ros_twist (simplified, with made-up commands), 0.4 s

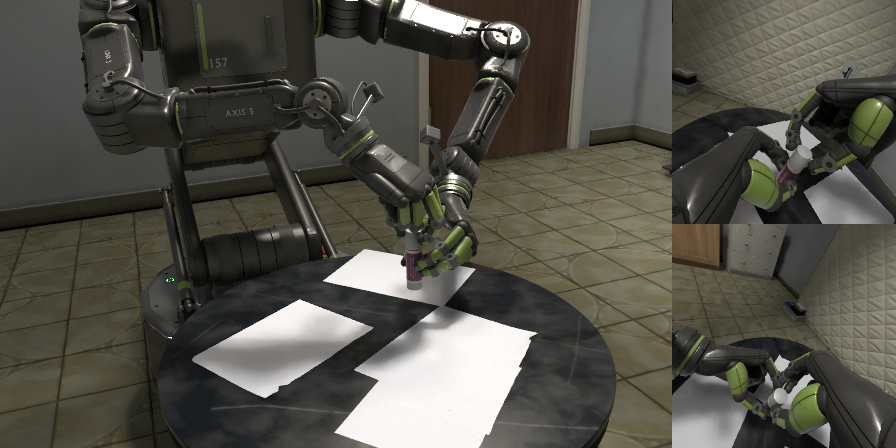R 528 143 531, -13 17 -98, 79 62 0, 23, tips 15 28 124, 23 65 125, 6 66 125, -10 40 66, -21 39 59. L 527 150 481, 26 -84 -49, -96 -28 -2, 16, tips 15 -30 124, 22 -60 126, 7 -61 125, -10 -43 55, -22 -41 51. Camera 1306 -210 869, -89 28 -35, 31 95 -5

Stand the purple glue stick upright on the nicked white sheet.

right_twist: {linear: {x: 0.001, y: 0.001, z: 0.005}, angular: {x: 0.00, y: 0.00, z: 0.00}}
right_gripper: {position: 0.001}
right_thumb: {thumb_x: 0.008, thumb_y: 0.076, thumb_z: -0.029}
right_index: {index_x: -0.005, index_y: -0.040, index_z: -0.014}
right_middle: {middle_x: -0.003, middle_y: -0.036, middle_z: -0.015}
right_ring: {ring_x: 0.000, ring_y: 0.000, ring_z: -0.011}
right_little: {little_x: 0.003, little_y: 0.003, little_z: -0.012}
left_twist: {linear: {x: 0.000, y: 0.000, z: 0.000}, angular: {x: 0.00, y: 0.00, z: 0.00}}
left_gripper: {position: 0.001}
left_thumb: {thumb_x: -0.004, thumb_y: 0.001, thumb_z: -0.001}
left_index: {index_x: 0.000, index_y: 0.000, index_z: 0.000}
left_middle: {middle_x: -0.001, middle_y: -0.001, middle_z: 0.002}
left_ring: {ring_x: 0.000, ring_y: 0.000, ring_z: 0.000}
left_little: {little_x: 0.000, little_y: 0.000, little_z: 0.000}
